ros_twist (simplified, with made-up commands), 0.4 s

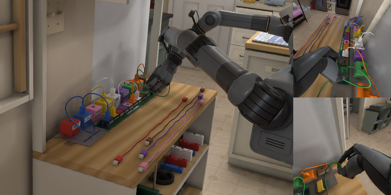R 665 -262 149, 19 61 -77, 83 -52 -20, 2, tips 16 34 123, 25 61 125, 6 45 63, -14 43 57. L 631 -44 52, 64 16 -75, 55 -79 29, 10, tips 16 -28 123, 25 -65 125, 6 -44 74, -13 -41 65. Base. Camera -269 1339 607, 51 -79 -34, -82 -57 8

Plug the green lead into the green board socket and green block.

right_twist: {linear: {x: 0.000, y: 0.000, z: 0.000}, angular: {x: 0.00, y: 0.00, z: 0.00}}
right_gripper: {position: 0.000}
right_thumb: {thumb_x: 0.000, thumb_y: 0.000, thumb_z: 0.000}
right_index: {index_x: 0.000, index_y: 0.000, index_z: 0.000}
right_middle: {middle_x: 0.000, middle_y: 0.000, middle_z: 0.000}
right_ring: {ring_x: 0.000, ring_y: 0.000, ring_z: 0.000}
left_twist: {linear: {x: 0.004, y: -0.001, z: 0.035}, angular: {x: 0.17, y: 0.08, z: -0.28}}
left_gripper: {position: 0.010}
left_thumb: {thumb_x: 0.000, thumb_y: 0.000, thumb_z: 0.000}
left_index: {index_x: 0.000, index_y: 0.000, index_z: 0.000}
left_middle: {middle_x: 0.000, middle_y: 0.000, middle_z: 0.000}
left_ring: {ring_x: 0.000, ring_y: 0.000, ring_z: 0.000}
cmd_vel: {linear: {x: 0.000, y: 0.000}, angular: {z: 0.000}}
